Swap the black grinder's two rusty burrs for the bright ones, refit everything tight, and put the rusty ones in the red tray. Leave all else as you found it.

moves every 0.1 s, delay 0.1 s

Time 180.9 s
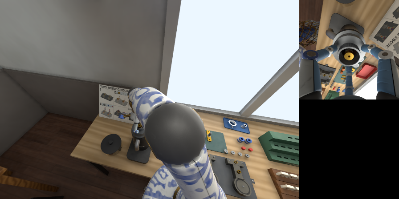C546 R485647338500600500541500591069t500458646i537521646m463521646e511543273

R500500500500559500500
R500500500500559500500
R500500500501558500500
R500500500501551500500e485506492
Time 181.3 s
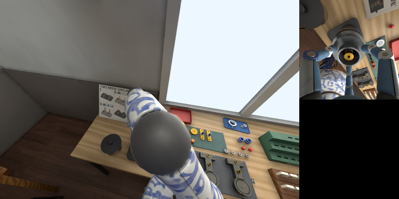C546 R485647338500600500596500527069t500458646i537521646m463521646e505545270

R500499500500543500500
R500499500500532500500
R501500500500522500500
R500500499500511500500
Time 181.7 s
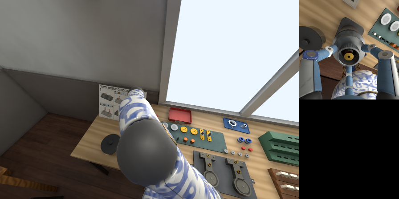C546 R485647338500600500595500470069t500458646i537521646m463521646e500547268

R500500500
hold
R501500500500500500500
Rt500502500i498499500m502499500
Rt500504500i496498500m504498500
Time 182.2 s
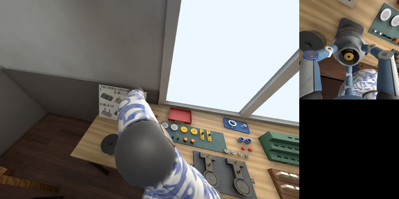C546 R485647338500600500593500464069t500458646i537521646m463521646e499547267

hold
Rt500504500i496498500m504498500
Rt500504500i496498500m504498500
Rt500504500i496498500m504498500
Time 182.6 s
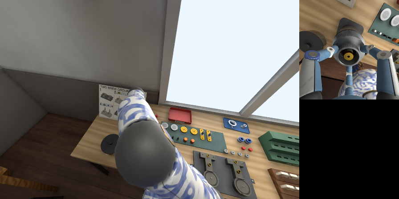C546 R486647338500600500593500464062t500462646i534520646m466520646e499547267

R500500500t500499500i496498500m504498500
Ri501500500m500499500
Rt500508498i490494497m509494497
Rt500518495i480488492m520489492
R500500500500499500500t500523492i472484487m527484487
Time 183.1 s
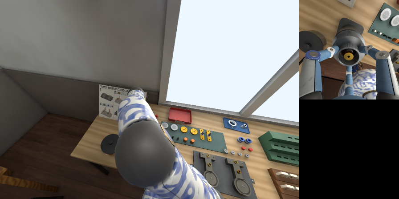C546 R485647338500600500593500464055t500464646i530518646m470517646e499547267

R500499500500491500500m527485488
R500499500500481500500t500521493
R500499500500469500500
R500499500500458500500i475483488
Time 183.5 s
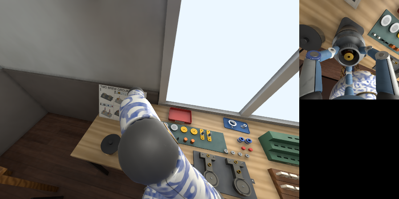C546 R485647338500600500598500483053t500465646i529518646m470517646e500547268

R500499500500448500500e513494505
R500499500500443500500
R500499500500440500500
R500499500499440500500
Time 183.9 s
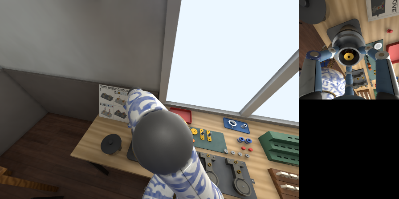C546 R485647339500600500583500556053t500465646i529518646m470517646e506544270

R501499499499440500500
R501499499500440500500e510497505
R501499499500440500500
R500499499500439499500
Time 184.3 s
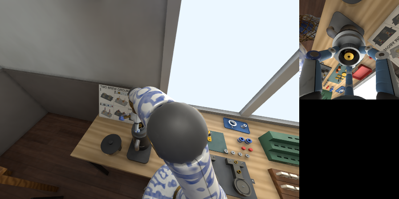C546 R485647338500600500508500600053t500465646i530518646m471517646e512542273

R501499500500439499500
R501499500499440500500
R501499500499440500500
R501499500500440499500
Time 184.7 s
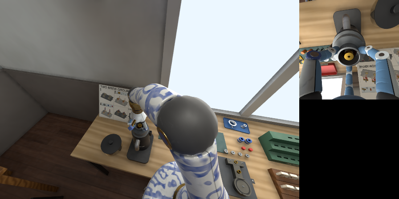C546 R485647339500600500428500569053t500465646i529518646m471517646e516541276

R501500499500440499500e506499503
R501500500500440500500
R501499500500440500500
R502499500500439499500
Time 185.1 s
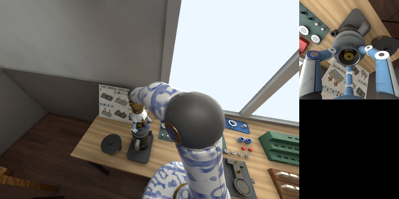C546 R485647338499600500401499487053t500465646i529518646m471517646e519541278

R501499500500439499500
R501498500500441499500i475482488m527486488e505500503
R501498500500448500500
R501498500500457500500
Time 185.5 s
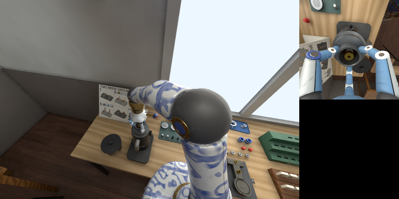C546 R485646338500600500446500416053t500465646i530518646m471518646e523540280

R501498501500468500500
R501498501500478499500
R501498500500489499500
hold
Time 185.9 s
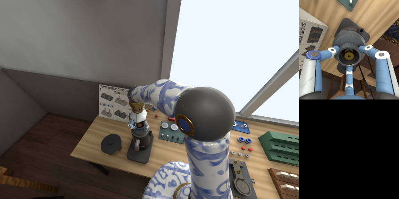C546 R485646338500600500486500401053t500465646i530517646m471518646e525540281

hold
R500493500500500500500
R500486500i473484488m525485489
R501476500
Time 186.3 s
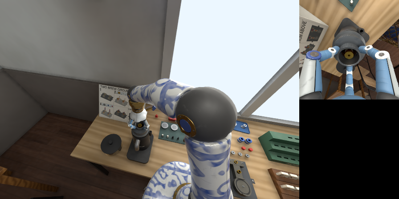C546 R485644338500600500487500401053t500465646i530517646m471518646e525540281

R500468500500501500500
R499462501500504500500
R496462502500508500500
R487471508500514500500
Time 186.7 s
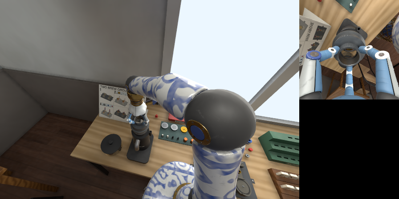C546 R485630339500600500483500401053t500465646i530518646m471517646e528538276

R476482515500521500500
R466498522500529500500e473514520
R460512525500537500500
R460525524501542500500
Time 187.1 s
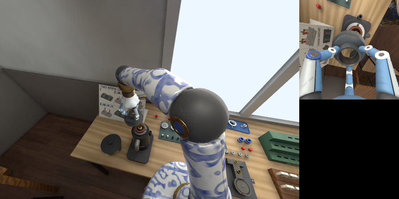C546 R474625346500600500450500413053t500465646i530518646m471517646e522541281

R463533523501546501500
R467539520501548501500
R471543518501550501500
R475546516501551501500
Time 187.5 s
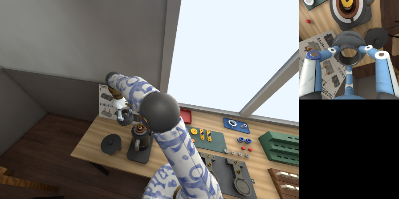C546 R458640355501600499406500465053t500465646i530518646m471517646e507553291

R478548514501551501500e469534511
R482551512502550501500e470535508
R484552510502549501500e474535509
R488553508501548501500e477536509
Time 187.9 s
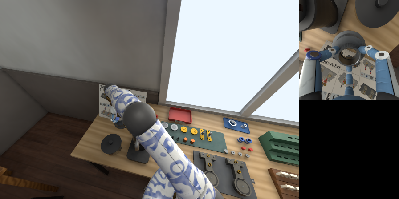C546 R449661360501600500407501538053t500465646i530518646m471517646e494568297

R491554507501545501500
R494554505501541501500
R496552503501536501500
R498545502501526501500
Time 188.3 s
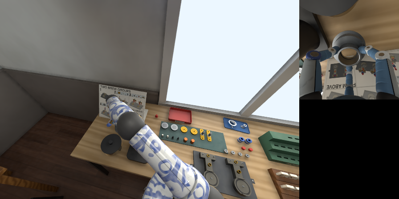C546 R445684363500600500448501585053t500465646i530518646m471517646e485584301

R500536501501516501500
R501524501501508500500
R502514500500503500500
hold
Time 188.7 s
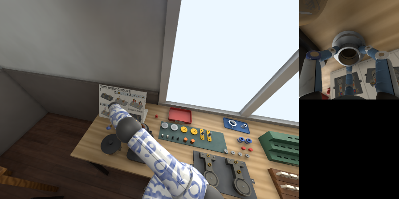C546 R445698363501600500468500595053t500465646i530518646m471517646e482595303

hold
R500501500
hold
Rt500516495i479488492m519488493
Rt500506499i493496498m507496498
R500500500t500499500i501500500m500501500
Rt500499500i501500500m499501500
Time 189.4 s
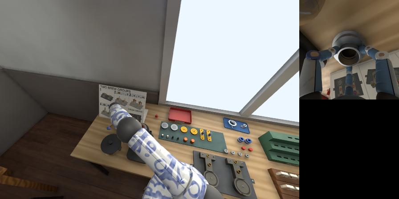C546 R445699363500600500468500595056t500464646i531518646m470518646e482595303

R500497500t500498500i501500500m499501500
R501488500t500498500i501501500m499501500
R501477500500502500500t500495500i505503500m495503500
R502464499500512500500t500495500i506503500m494503500
R503456497500524500500i504502500m495502500
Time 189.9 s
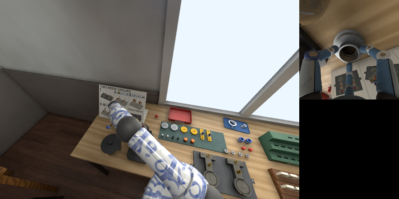C546 R445694363500600500469500595061t500461646i533520646m468520646e482592302

R507451495500535500500e500471481
R512449493500543500500
R516450490500547500500
R520453488500550500500
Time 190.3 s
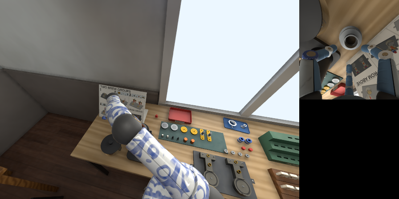C546 R448674362500600500516500599069t500457646i537522646m463521646e483579295

R523457486500551500500
R526461484499551500500
R530465482499551499500e506476472
R532468480499551499500e506477470
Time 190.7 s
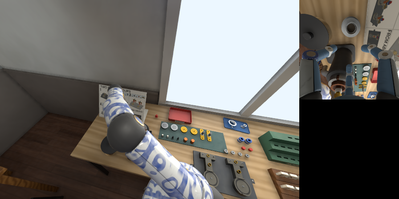C546 R457655356499600500579500562070t500457646i537522646m463521646e487565284

R535471477500550499500e510476469
R539474476500549499500e513477469
R541480475499543499500e513480471
R538487477499536499500
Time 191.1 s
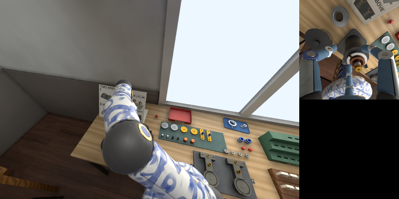C546 R472642347499600501600501492070t500457646i537522646m463521646e491554271

R529496482499525499500
R519503488500515499500
R509504495500507499500
hold
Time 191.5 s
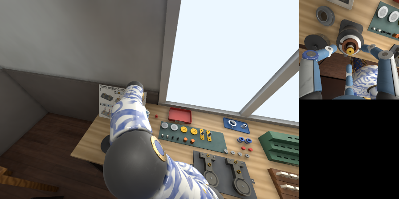C546 R485640339499600500589501454070t500457646i537522646m463521646e495549263

hold
hold
R500507500t500502500i498498500m502499500
R499514500t500508500i493496500m507496500
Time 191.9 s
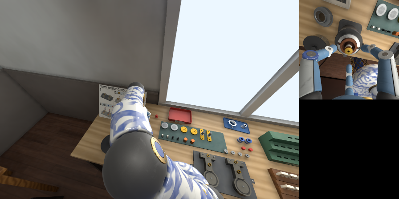C546 R486640339500600500588500452070t500457646i537522646m463521646e495549263

R499516500t500511500i490494500m510494500
R500514500t500511500i490494500m510494500
R501508499t500501500i499499500m501499500
Rt500506499i492495498m508496498
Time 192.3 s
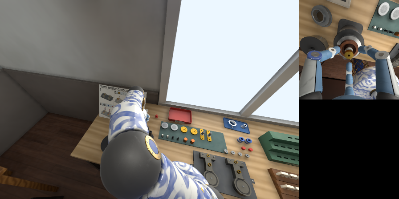C546 R485646338500600500588500452050t500467646i528516646m472517646e493551265

R500500500t500502500i498499500m501499500
Rt500504501i496498501m503498501
Rt500501500i498499500m502499500
Rt500507498i491495497m509495497
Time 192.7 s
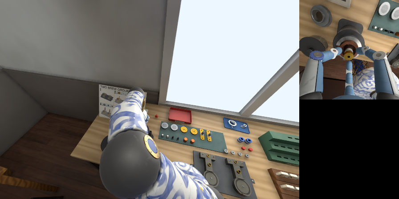C546 R485647338500600500588500452042t500471646i524514646m475515646e493551265

Rt500504500i497498500m503498500
Rt500503501i498499501m502499501
Rt500502501i499499502m501500502
Rt500504501i497498501m503498501
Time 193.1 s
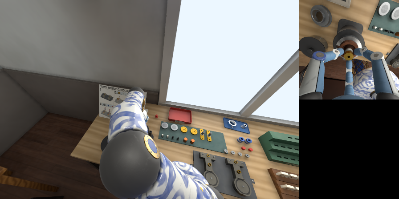C546 R485647338500600500588500452032t500476646i520511646m479512646e493551265

Rt500505500i496498500m504498500
Rt500505500i495497500m504497500
Rt500506500i495497500m504497500
Rt500501500i495497500m504497500
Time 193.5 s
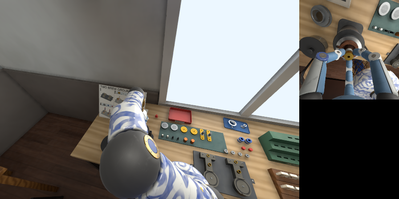C546 R485647338500600500588500452023t500480647i516509647m483510647e493551265

Rt500503498i496498498m503498498
Rt500509495i489494493m510494494
Rt500515493i483490489m517491490
R500499500500496500500t500516492i481489488m519490489
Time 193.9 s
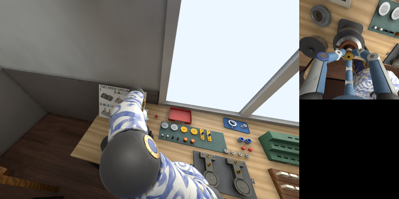C546 R485647338500600500588500452019t500482646i515508647m485509646e493551265

R500499500500487500500t500513494i484491491m515491492
R500499500500475500500t500511496i487492493m512493494
R500499500500463500500
R500499500500453500500t500511495e513492506
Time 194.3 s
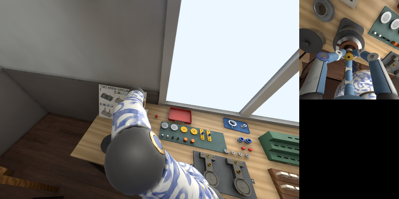C546 R485647339500600500597500477019t500482647i514509646m485508646e495550265

R500499499500447500500t500512494i486490492m514493492
R501499499500444500500t500513493i485489490m516492491
R501499500499442499500t500514493i482488489m518490490
R501499500499442499500t500515492i481488488m518490489
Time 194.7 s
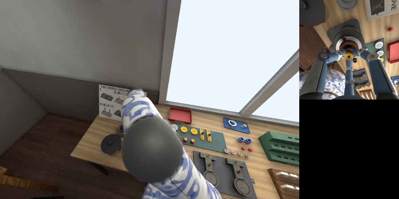C546 R485647338500600500585500552018t500482646i515508647m485509646e502546268

R501499499500442500500t500515493e514495507
R501499499500442500500
R501499500499442500500
R501499500499442500500
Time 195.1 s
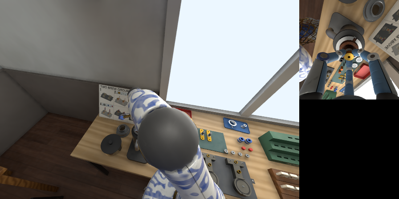C546 R485647338500600501516499599018t500483646i515508647m486509646e508543271

R501499500500442500500
R501499500500442500500e509498505
R501499500499443499500
R501499500500443499500
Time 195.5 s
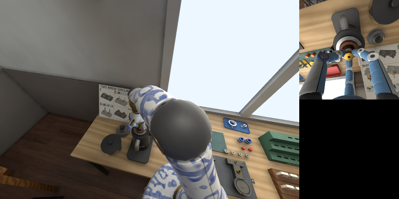C546 R485647339500600500436500577018t500483646i515508647m486509646e513542274

R501499500500442500500
R501499500500442500500
R501499500499442499500
R501499500499442499500e505499504
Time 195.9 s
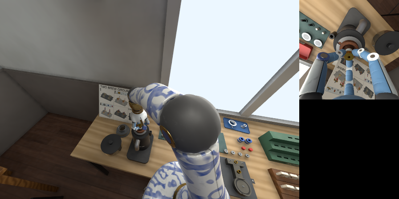C546 R485647338500600500400500502018t500483646i514508646m485509646e517541277

R501499500500442500500
R501499500500442500500
R501499501500442500500
R501499501500446500500
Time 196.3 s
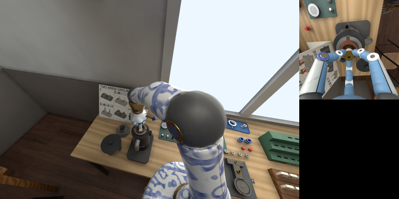C546 R485647338500600500433500426018t500483646i514509646m485509646e520541279

R501499500500453500500
R501499500500463500500e502500501
R500499500500473500500
R500499500500484500500
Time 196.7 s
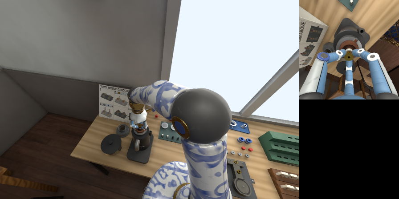C546 R485647338500600500491500400018t500483646i514509646m485509646e523541280

R501499500500493500500t500512494i485488490m515491491
Rt500510495i487490492m513493493
hold
hold
R500499501500501500500t500505498i494495497m507496497
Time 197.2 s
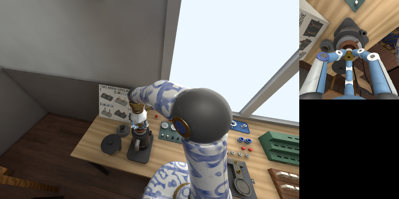C546 R485647338500600500501500400019t500482646i514509646m485509646e523541280

Rt500501500i499500500m501500500
R500499500500503500500t500499500i501500500m499500500
R500500500500506500500t500498500i501500500m499500500
R500500500500511500500t500498499i502500499m498500499
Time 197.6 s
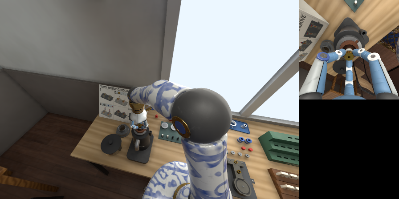C546 R485647338500600500498500400022t500481647i516510647m483510647e523541280

R500500500500519500500t500497499i502501499m498501499
R500500500500531500500t500495500i506503499m495503499
R500500500500542500500i505503500m496503500
R500499500500550500500m497502501
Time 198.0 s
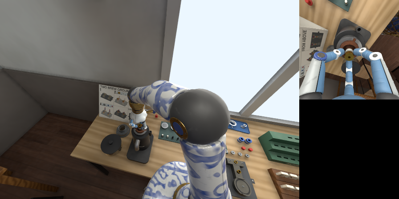C546 R485647338500600500462500407030t500477646i519511646m480512646e522541280

R500499500500555500500
R501500500500557500500e491501494
R501500500501557500500
R500500499501557500500
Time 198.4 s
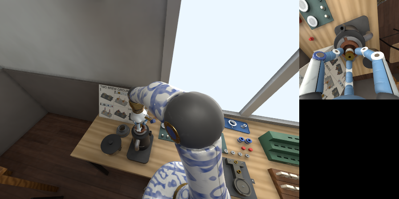C546 R485647339500600500407500463034t500476646i522513646m478513647e519541278

R500500499500557500500
R500500500500557500500
R500500500500557500500e490502494
R500500500501557500500
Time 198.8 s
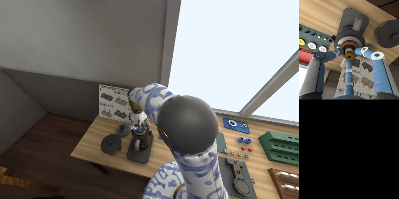C546 R485647338501600500411501545034t500475646i522513646m478513647e516541276

R500499500501558501500
R500499500500558501500
R500500500500557500500e487503494
R500500500500557500500
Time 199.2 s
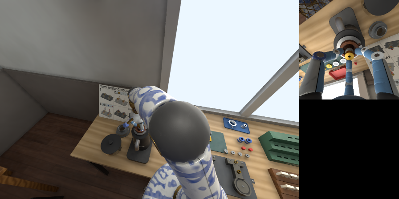C546 R485646338500600500475500597034t500475646i522513646m478513647e512542274

R500500500501557500500
R501500500501557500500
R500500500500557500500e485506492
R500500500500557500500
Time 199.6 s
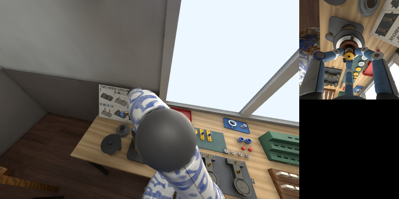C546 R485647338500600500556500583034t500475646i522513646m478513647e507544271

R500500500500557500500
R501500500501557500500e483508491
R500500499501556500500
R500500499500550500500
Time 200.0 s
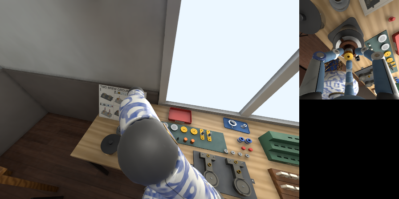C546 R485647339500600500599500513034t500475646i522513646m478513647e500547268

R500499500500542500500
R500499501500532500500
R500500500501522500500
R501500500500511500500
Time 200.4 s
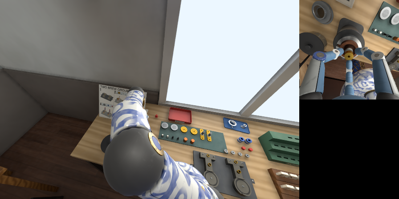C546 R485646339500600500591500458034t500475646i522513646m478513647e495550265

R501500500500503500500
R500500500
hold
Rt500502500i498499500m503498500
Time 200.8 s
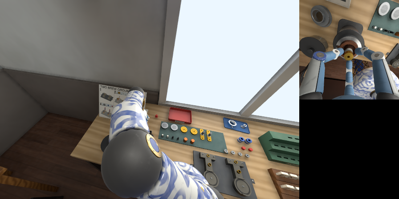C546 R485647339500600500588500452034t500475646i522513646m478513647e494551265

Rt500505500i496498500m504497500
Rm504497500
Rt500505500i496498500m505497500
Rt500505500i496497500m505498500
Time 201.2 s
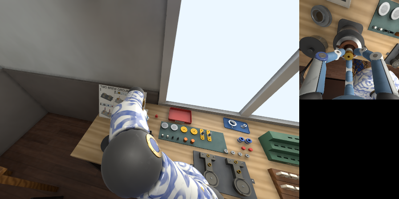C546 R485647339500600500588500452026t500480646i518511646m482510647e494550265

Rt500499500m505497500
Rt500499500i496497500m501500500
Rt500504499i497498499m504498498
Rt500511496i490495495m511494494
Rt500515493i484491490m518490489
R500500500500499500500t500512495i487493493m515492492
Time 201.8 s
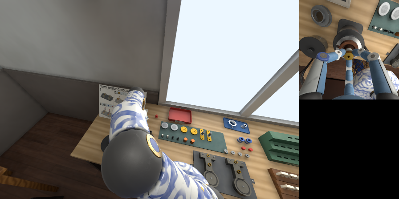C546 R485647338500600500588500452020t500482647i515509647m485509647e494550265

R500500500500492500500
R500499500500482500500e504498501
R501499500500469500500i488492493
R501499500500458500500
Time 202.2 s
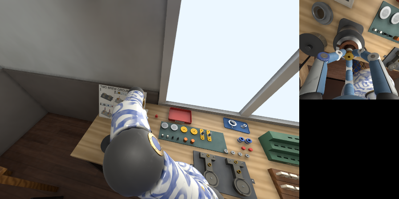C546 R485647338500600500593500464019t500482647i514509646m485509646e495550265

R501500500499449500500i487492493
R501500500499444499500t500513494i485491491m517491491
R500499500500443500500t500515493i483490490m518490490e515492507
R501499500500442500500t500516492i482490489m519489489
